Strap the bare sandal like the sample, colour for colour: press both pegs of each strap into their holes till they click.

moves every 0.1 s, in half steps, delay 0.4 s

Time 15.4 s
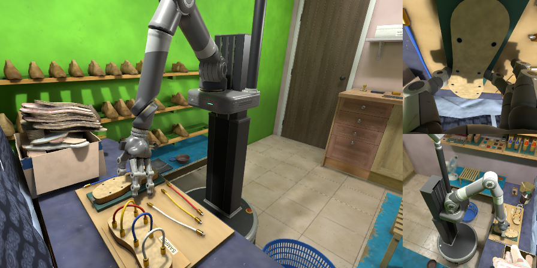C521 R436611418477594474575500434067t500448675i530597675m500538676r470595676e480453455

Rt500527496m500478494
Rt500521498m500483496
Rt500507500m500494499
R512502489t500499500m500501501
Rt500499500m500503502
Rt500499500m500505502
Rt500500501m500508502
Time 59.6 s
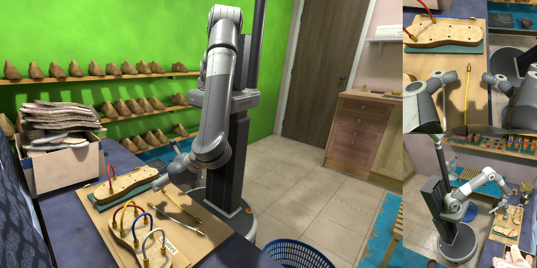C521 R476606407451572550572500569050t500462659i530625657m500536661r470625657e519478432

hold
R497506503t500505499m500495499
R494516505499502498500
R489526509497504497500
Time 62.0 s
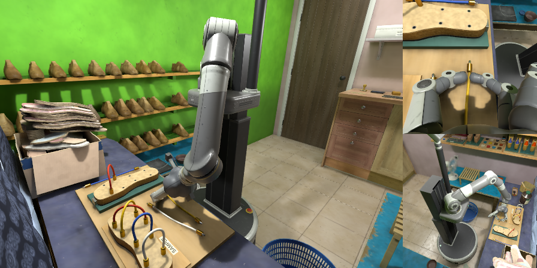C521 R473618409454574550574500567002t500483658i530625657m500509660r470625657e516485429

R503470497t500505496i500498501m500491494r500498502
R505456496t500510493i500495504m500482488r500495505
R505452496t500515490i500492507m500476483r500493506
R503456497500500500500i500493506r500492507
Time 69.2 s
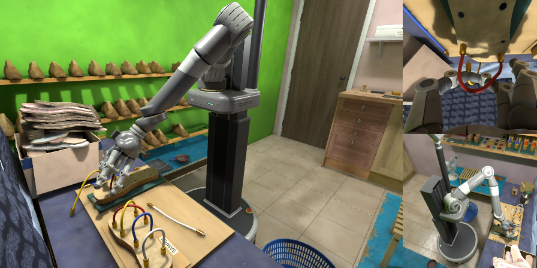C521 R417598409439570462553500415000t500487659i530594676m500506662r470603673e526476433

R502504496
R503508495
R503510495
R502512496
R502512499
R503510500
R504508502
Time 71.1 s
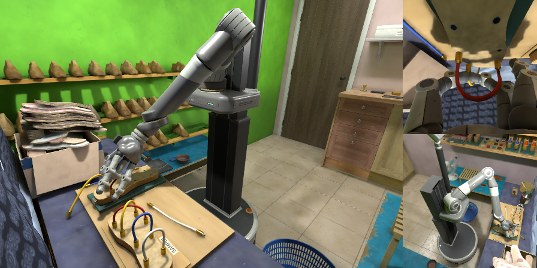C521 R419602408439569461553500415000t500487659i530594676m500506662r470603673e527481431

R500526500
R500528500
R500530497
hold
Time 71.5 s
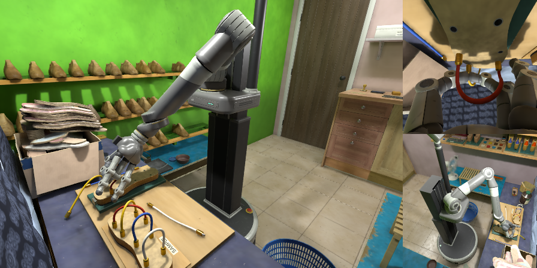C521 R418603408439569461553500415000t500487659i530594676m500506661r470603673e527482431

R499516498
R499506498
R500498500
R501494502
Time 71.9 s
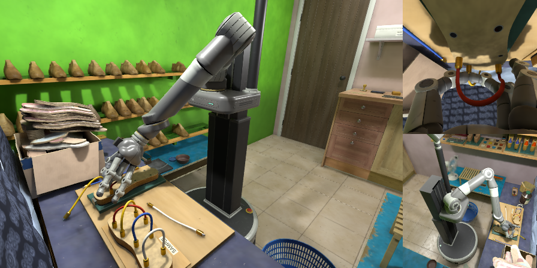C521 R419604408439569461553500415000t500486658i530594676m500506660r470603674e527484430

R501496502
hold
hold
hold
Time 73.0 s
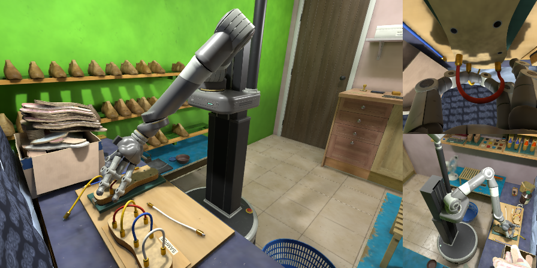C521 R419603408439570462553500415000t500486659i530596676m500506662r470605673e527481431

R519468510m500512500
R519452510499502498500t500498500i500504496r500504497
R505436503493510492500m500501501
R492428494487522485500m500496501
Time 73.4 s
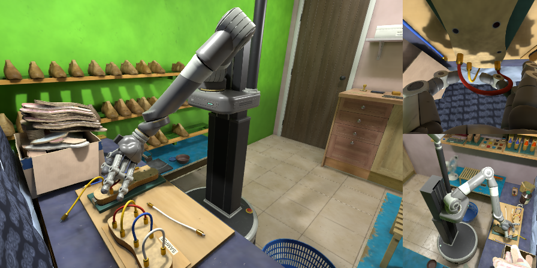C521 R420602409439570462553500415045t500466659i530619662m500534661r470620661e527480431

R478438487479536476500m500494500
R473454481472548468500
R472470480469554468500
R473482481469558468500
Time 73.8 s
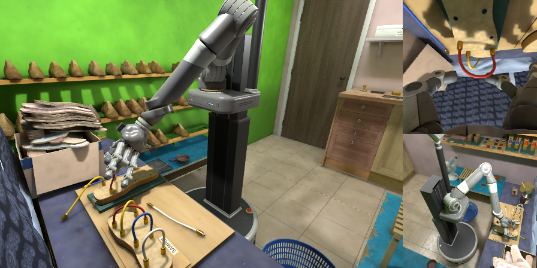C521 R422590410440570462548495413056t500462659i530624657m500541661r470625656e529469437

R476490481470558468500
R474494483469558468500
R476498484469560471500
R477500483472562474500
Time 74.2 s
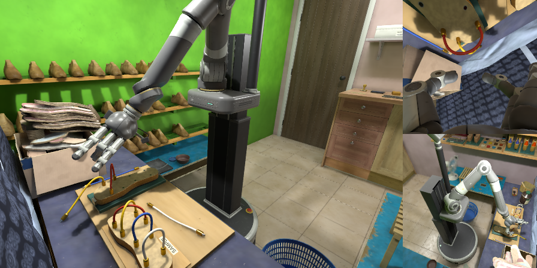C521 R417581406443576469509468406050t500463659i530624657m500536661r470625657e515451448

R477504483475562474500
R477508483473564476500
R474514486475564477500
R476518484476564479500
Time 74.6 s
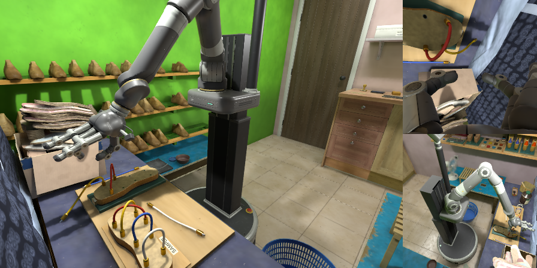C521 R411580403448582476459451423050t500463659i530624657m500536661r470625657e502447453

R476532481477564480500
R476546484480560483500
R478562487485548489500
R482570489489534494500
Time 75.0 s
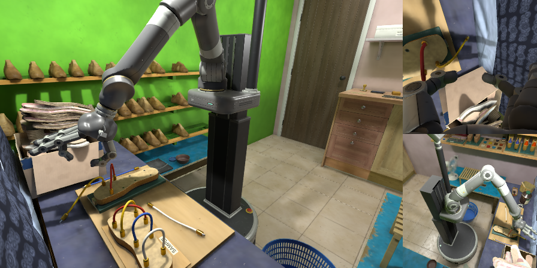C521 R406582399454587483420451465050t500463659i530624657m500536661r470625657e498452449

R489560494493518495500
R495542497497506500500
R499520498
hold
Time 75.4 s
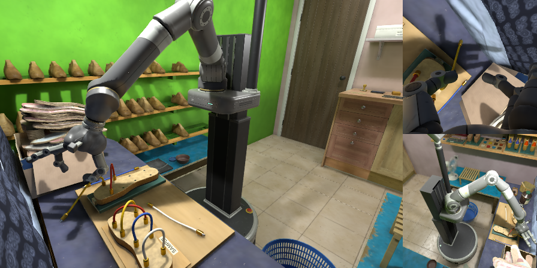C521 R401594396459591490409460508050t500463659i530624657m500536661r470625657e495464441

R500500500
hold
hold
hold
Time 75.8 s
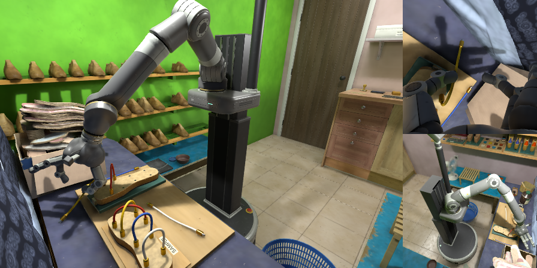C521 R400602395459591491409460514050t500463659i530624657m500536661r470625657e492473437

R500484500
R502466499499502498500
R506442498497508500500
R509428495494516500500
R516432488492532499500
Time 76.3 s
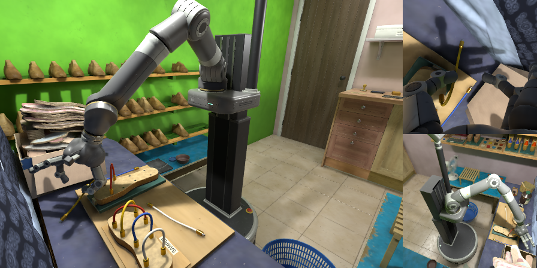C521 R400602395459591490409460513050t500463659i530624657m500536661r470625657e492473437

R518454484486548499500
R521494482483554502500
R521528482483554502500
R518562484486544502500
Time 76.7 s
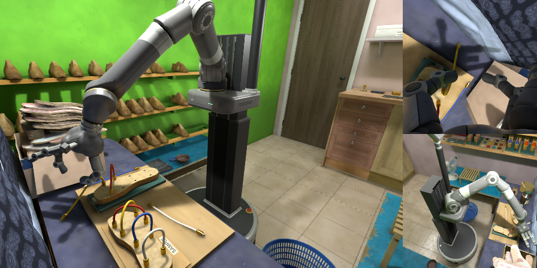C521 R401590394459591490410461520050t500463659i530624657m500536661r470625657e497466439

R512584489491532502500
R507594496494518502500
R505588496496506501500
R502566499498502501500
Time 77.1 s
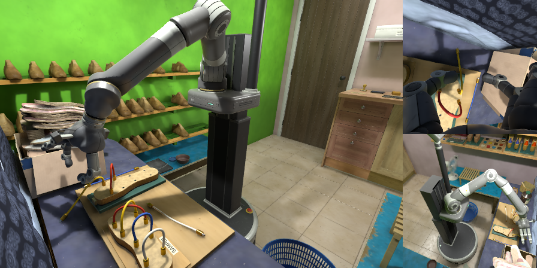C521 R406587391456590496425466558050t500463659i530624657m500536661r470625657e509473434

R500542500
R503520500
hold
hold
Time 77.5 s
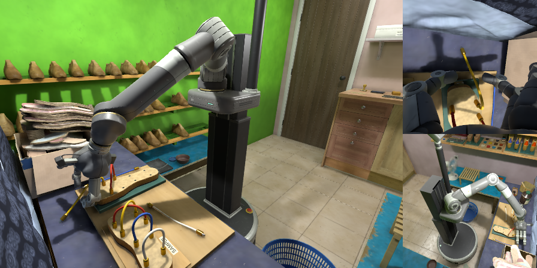C521 R408607389455589499436469571050t500463659i530624657m500536661r470625657e511489428

hold
hold
R493500495499498496500t500504499m500495499
R485498489498498489500
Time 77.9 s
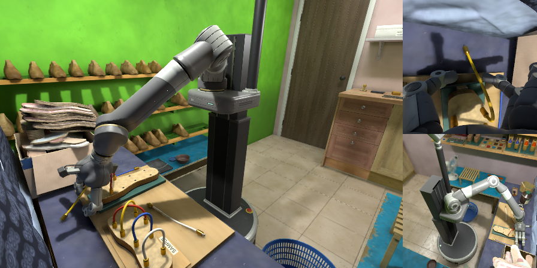C521 R408612389454589499437469571050t500463659i530624657m500536661r470625657e510493427

R474494480497498481500t500504499m500495499
R468492472496498477500m500494499
R465494472495496476500m500495500
R469500477494496478500t500507500m500495500
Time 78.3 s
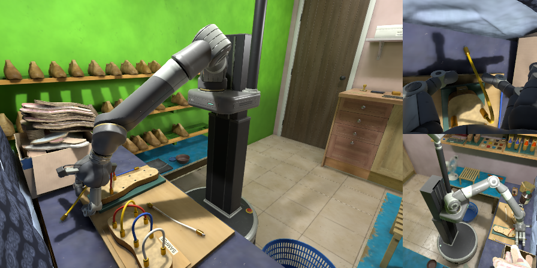C521 R407612388456590498435470570046t500464659i530624657m500534661r470625657e509492427

R480510486495498486500t500506500m500495500
R490522495498498491500m500495500
R498526501499500496500t500503500m500495500
R501522504499500498500t500503500m500495500
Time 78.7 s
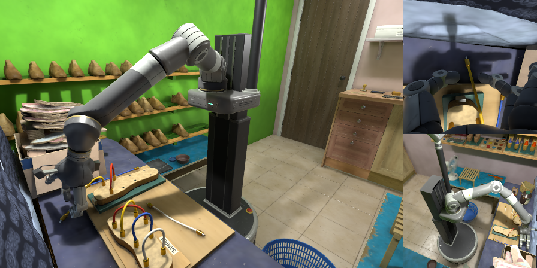C521 R400611383472596495430483570037t500467658i530624657m500527660r470625657e493492430

R502514506t500503500m500495500
Rt500504500m500495500
R500502503t500504500m500495500
Rt500505499m500495500
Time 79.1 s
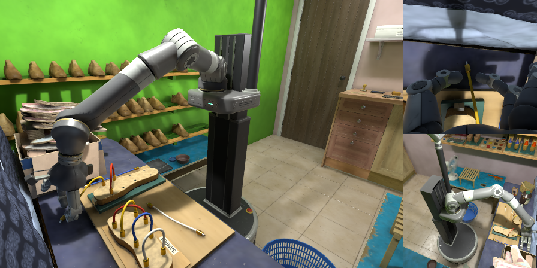C521 R399616382478597493429488569026t500473658i530624657m500522660r470625657e484495432

Rt500505499m500495500
R500500500t500505499m500495500
Rt500504500m500495500
Rt500504500m500495500
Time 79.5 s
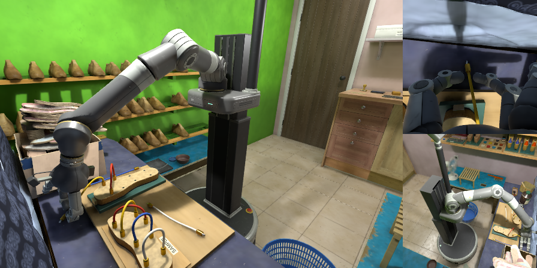C521 R399617382478597493429489569016t500476659i530624657m500516660r470625657e484496432

Rt500504500m500495500
Rt500505500m500495500
Rt500505500m500495500
Rt500505500
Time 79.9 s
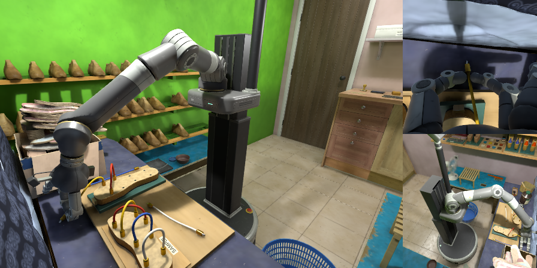C521 R399617382478597493429489569005t500481658i530624657m500510660r470625657e484496432

R500488500t500506499
R500474500t500506499m500498499
R499466498t500504497i500499501m500493496
R499468498t500509493i500496504m500484490r500496503
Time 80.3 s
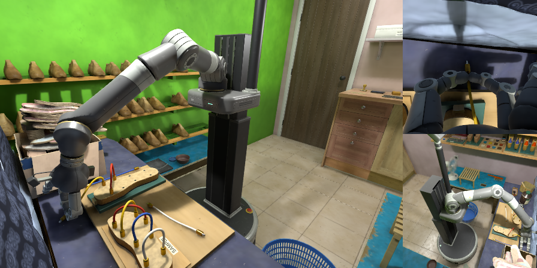C521 R399617382478597493429489569000t500485659i530624657m500506661r470625657e484496432

R500482497t500513490i500493506m500477484r500493506
Rt500515489i500492506m500476482r500492506
R500500500i500492506r500492506
Ri500492506r500492506
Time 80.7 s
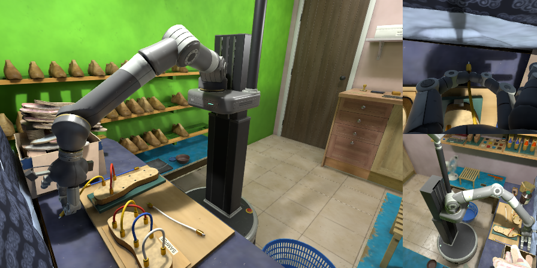C521 R399612382477597493429489569000t500487660i530624657m500507662r470625657e485493432

Ri500492505r500492505
Ri500492505r500492505
Ri500492505r500492505
Ri500492505r500492505
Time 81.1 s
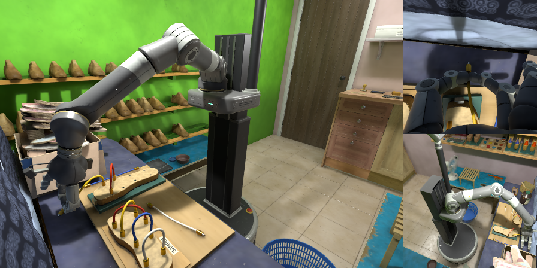C521 R399611382478597493429489569000t500487660i530615664m500506662r470615665e485491432

R500498500i500492505r500492505
R502486499i500491504r500493504
R503470497i500494503
R506448498i500495502
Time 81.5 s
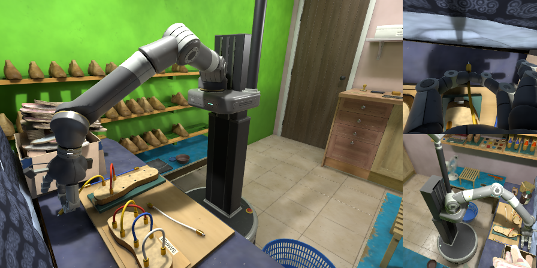C521 R399610382478597493429489569000t500487660i530605671m500506662r470606671e485491432

R510432499500496500500
R517424501502486499500r500499500
R525428505502476499500
R528440508502462499500r500499500
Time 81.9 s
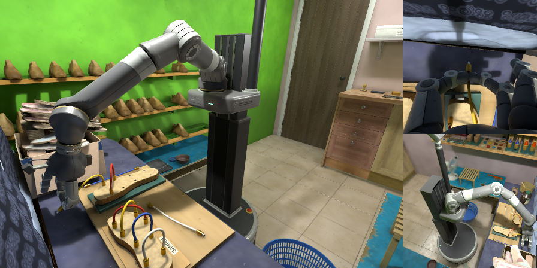C521 R399606382478597493429489569000t500487660i530596676m500506662r470598675e486489433

R530454511502448499500r500498501
R529468512502442499500
R526478512500440500500e483450536
R526484512500438503500
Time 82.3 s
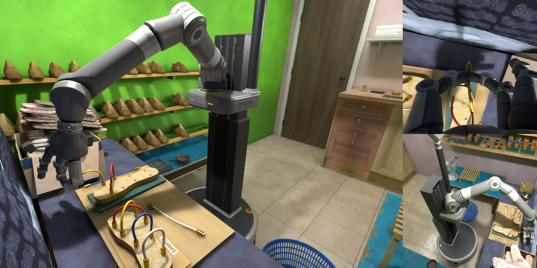C521 R404590382479597490420489558000t500487660i530594676m500506662r470597676e489476436

R525488513500440506500
R525492513499440508500
R525494513499440511500
R525496513499442514500
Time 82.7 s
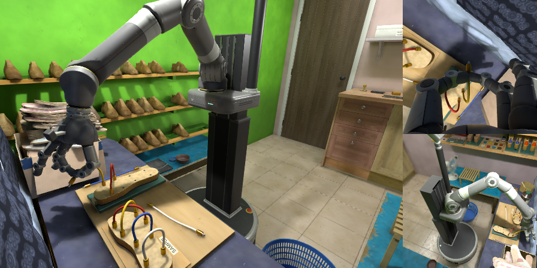C521 R410584384484597482402488517000t500487660i530594676m500506662r470595677e488463444

R523496514499442514500
R522498516499442517500
R522500516500444521500
R524500516501446523500
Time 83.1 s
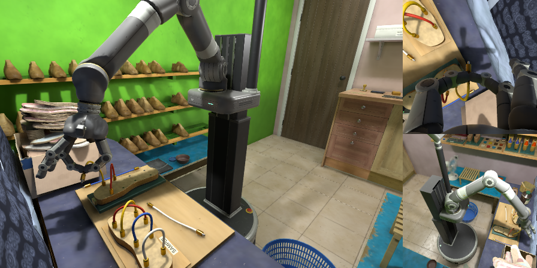C521 R416582387487596475406479472000t500487660i530594676m500506662r470595677e483454453

R523500514503446524500
R522502516504446529500
R520504517504448531500
R521504518505450533500
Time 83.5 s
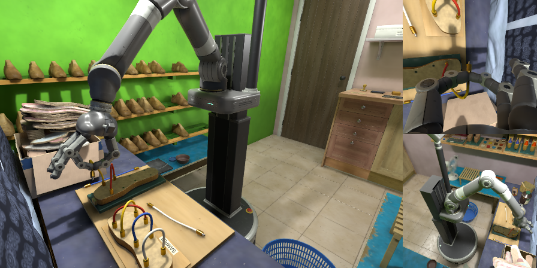C521 R421581390485594468431467435000t500487660i530594676m500506662r470595677e479447462

R521506518508450533500
R520506517510452536500
R520508517510454539500
R521512518512454540500
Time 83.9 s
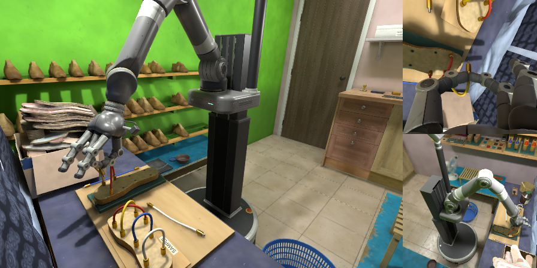C521 R425582393478590463472458414000t500487660i530594676m500506662r470595677e478443468

R521514521514456541500
R520518523517458544500
R518522521517460544500e579526444
R517530522516464539500e566536445
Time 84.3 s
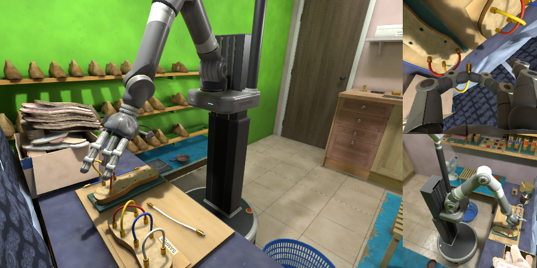C521 R430583397467585459518463409000t500487660i530594676m500506662r470595677e483441467

R514540528513472533500e556546443
R511542522510482523500e537548449
R505542514506492513500
R499530508
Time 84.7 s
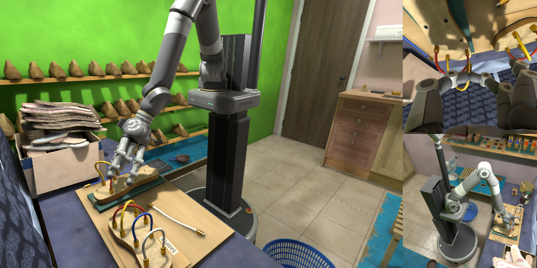C521 R434588402455578456555486418000t500487660i530594676m500506662r470595677e498444457

R500518503
R503506500500500500500
hold
R500500500
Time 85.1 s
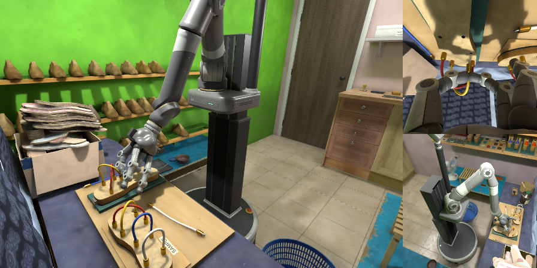C521 R436597406449574455566500425000t500487660i530594676m500506662r470595677e506453447

hold
hold
R500502500
R500504497
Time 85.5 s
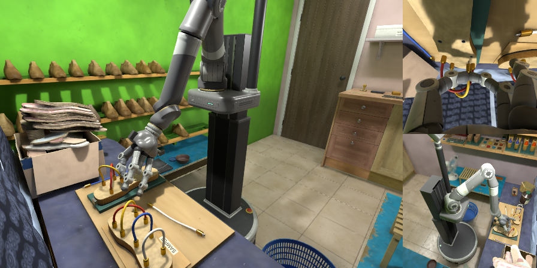C521 R436598406449573455566500425000t500487660i530594676m500506662r470595677e506455445

R499508493
R501512492
R500512494
R500510497
R501508502
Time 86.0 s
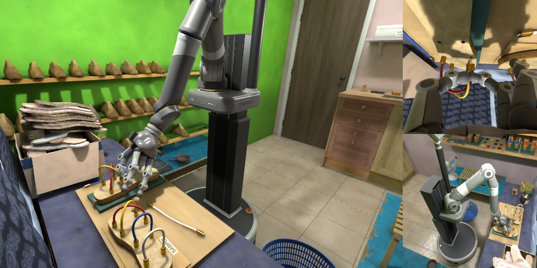C521 R436599405449573455566500425000t500487660i530594676m500506662r470595677e506456445

R503506503
R504506505
R504508507
R502510506
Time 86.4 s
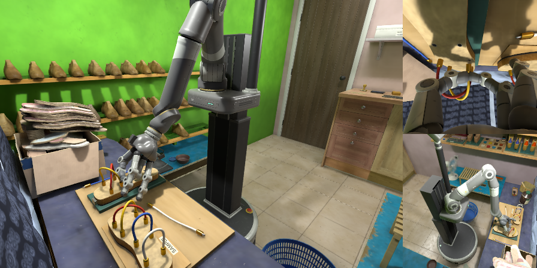C521 R436601404449573455566500425000t500487659i530594676m500506662r470595677e506458443

hold
R501508502
hold
hold
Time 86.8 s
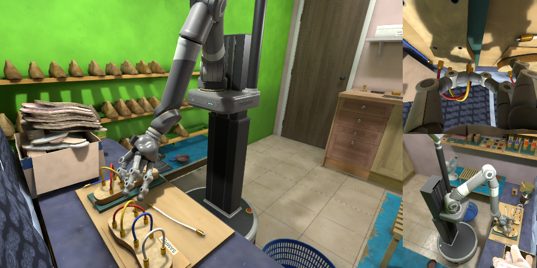C521 R436602405449573455566500425000t500487659i530594676m500506662r470595677e506459442

hold
hold
R500512503
R498518501
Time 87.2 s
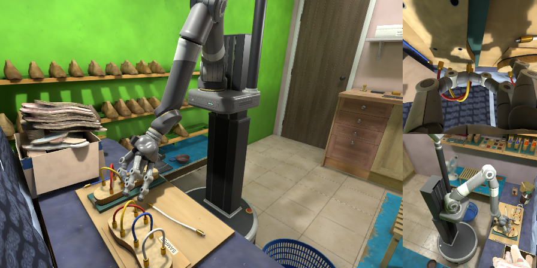C521 R437602405449573455566500425000t500487659i530594676m500506662r470595677e506459442

R500520500
R500524500
R500528500m500476483
R501530502
R501530502
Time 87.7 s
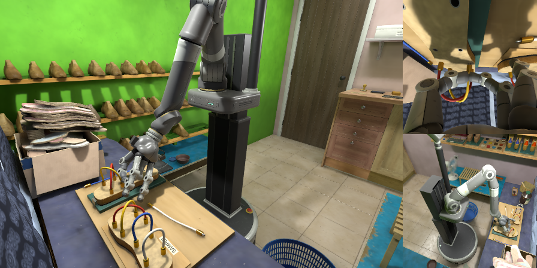C521 R436603405448573455566500425000t500487659i530594676m500506662r470595677e506460442

hold
R498518501
R498508501m500476485
R500502503
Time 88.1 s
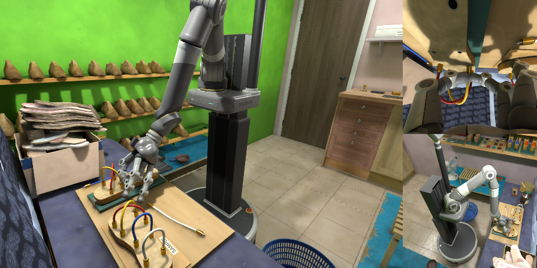C521 R436604405448573455566500425000t500486658i530594676m500506660r470595677e506461441

R504498505
hold
R501504502
hold
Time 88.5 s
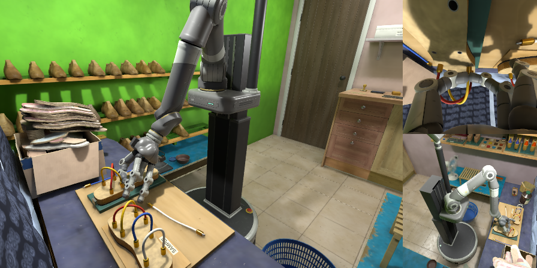C521 R436604405448573455566500425000t500486658i530594676m500506660r470595677e506461441

hold
hold
R503506503
R505506506
R504510505
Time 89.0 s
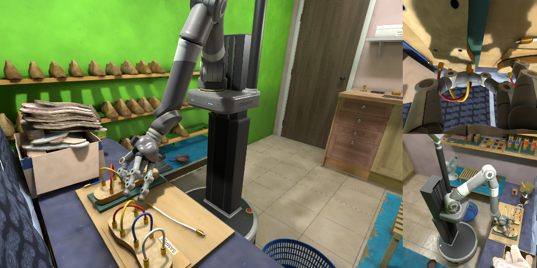C521 R437602405449573455566500425000t500486659i530594676m500506661r470595677e506459442

R500514500
R499520498
R499524498
R499530498
R500532500
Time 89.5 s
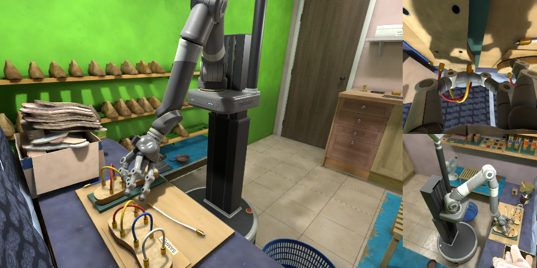C521 R437603406449573455566500425000t500486659i530594676m500506661r470595677e507460442

R498530501t500514492m500478486
Rt500512493i500502499m500481489r500502499
R497516500t500510495i500505498m500485492r500505497
R497504500t500508497i500509496m500488495r500509495
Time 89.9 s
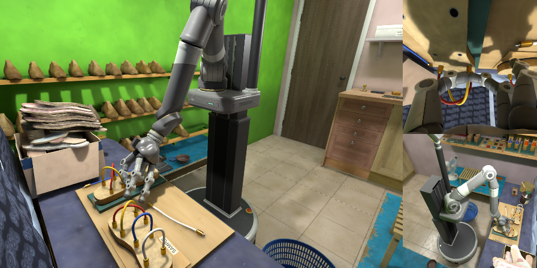C521 R437604406448573455566500425000t500486658i530594676m500506660r470595677e506461441

R498496501t500507497i500510495m500489495r500510494
R501494504t500508497i500509495m500488495r500509495
R501496504t500508496i500506496m500488494r500507496
Rt500509495m500487492r500504498
